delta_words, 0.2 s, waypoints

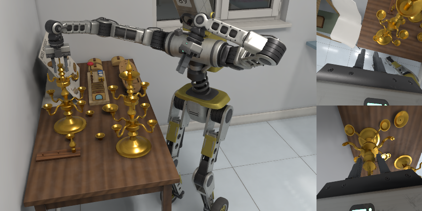R -480 633 1472, 0 100 0, 95 0 30, 42. L 86 536 1234, -42 88 -24, -25 15 96, 24. Base. Camera 1743, 0 50 87, 100 1 0

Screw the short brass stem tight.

R down 1 ccw 27 L right 0 B500500500
